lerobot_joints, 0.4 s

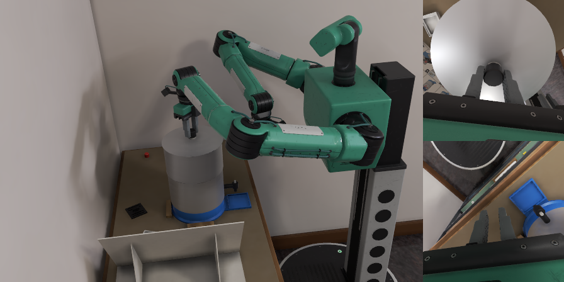R joints 113 25 -106 137 -80 71 140, 335 -60 211, 0 0 -100, 54 84 0, 18. L joints 107 15 -88 82 -75 98 -155, 599 1 363, 0 -1 -100, -69 -72 1, 31. Torso joints 639. Base. Camera 595 1415 1150, -4 -86 -51, -99 8 -6
{"right_j1.pos": 112.9, "right_j2.pos": 25.0, "right_j3.pos": -106.3, "right_j4.pos": 136.5, "right_j5.pos": -79.9, "right_j6.pos": 71.1, "right_j7.pos": 139.5, "right_grip.pos": 16, "left_j1.pos": 106.8, "left_j2.pos": 15.2, "left_j3.pos": -87.7, "left_j4.pos": 82.5, "left_j5.pos": -74.6, "left_j6.pos": 98.3, "left_j7.pos": -154.9, "left_grip.pos": 28, "t1.pos": 638.9, "forward.pos": 0.0, "left.pos": 0.0, "turn_left.pos": 0.0}

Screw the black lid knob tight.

{"right_j1.pos": 112.9, "right_j2.pos": 24.9, "right_j3.pos": -106.3, "right_j4.pos": 136.6, "right_j5.pos": -79.9, "right_j6.pos": 71.1, "right_j7.pos": 139.6, "right_grip.pos": 16, "left_j1.pos": 106.1, "left_j2.pos": 15.0, "left_j3.pos": -86.3, "left_j4.pos": 82.4, "left_j5.pos": -75.5, "left_j6.pos": 99.5, "left_j7.pos": -169.1, "left_grip.pos": 0, "t1.pos": 639.0, "forward.pos": 0.0, "left.pos": 0.0, "turn_left.pos": 0.0}
